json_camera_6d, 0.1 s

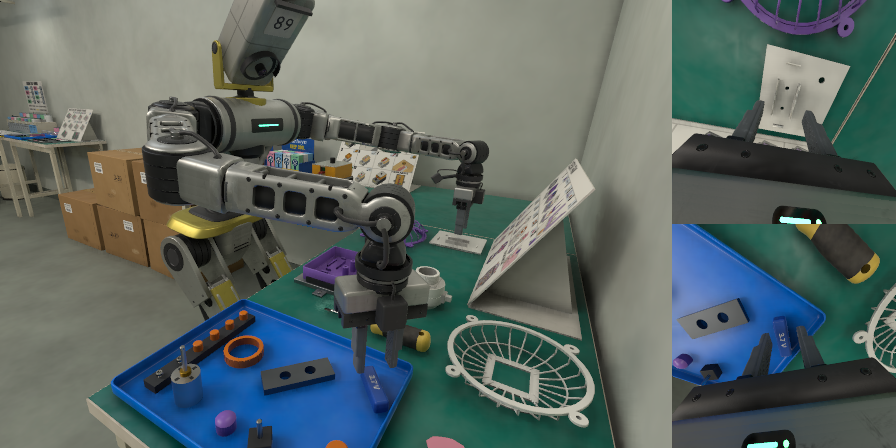R 53 183 471, -3 94 33, 97 -6 26, 36. L 354 9 977, -3 94 33, 50 -27 82, 54. Base. Camera 375, 3 -94 -33
{"right": {"position": [0.053, 0.183, 0.471], "rotation": [-0.260, -0.326, 0.909, 0.965, -0.057, 0.255], "gripper": 0.036}, "left": {"position": [0.354, 0.009, 0.977], "rotation": [-0.863, -0.193, 0.466, 0.504, -0.269, 0.821], "gripper": 0.054}, "base": [0.000, 0.000, 0.000]}

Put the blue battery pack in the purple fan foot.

{"right": {"position": [0.053, 0.186, 0.468], "rotation": [-0.247, -0.327, 0.912, 0.968, -0.053, 0.243], "gripper": 0.036}, "left": {"position": [0.354, 0.009, 0.977], "rotation": [-0.863, -0.193, 0.466, 0.504, -0.269, 0.821], "gripper": 0.054}, "base": [0.000, 0.000, 0.000]}
